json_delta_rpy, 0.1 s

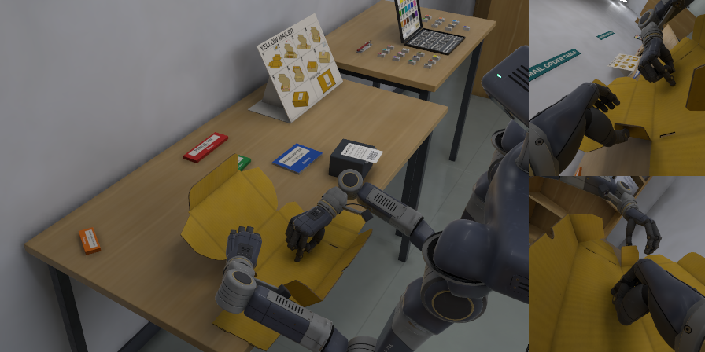R 503 -22 12, 13 42 -90, 26 86 44, 0, tips 21 44 80, 17 51 125, 6 44 75, -10 40 66, -22 39 60. L 572 117 90, 45 -45 -77, -21 79 -58, 50, tips 16 -15 125, 21 -81 125, 4 -81 125, -13 -81 122, -28 -83 109. Base. Camera -26 977 1040, 44 -69 -57, -84 -54 1

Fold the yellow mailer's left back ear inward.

{"left": {"position": {"x": 0.5, "y": -11.7, "z": 0.8}, "rotation": {"roll": -0.2, "pitch": -0.2, "yaw": 0.0}}}
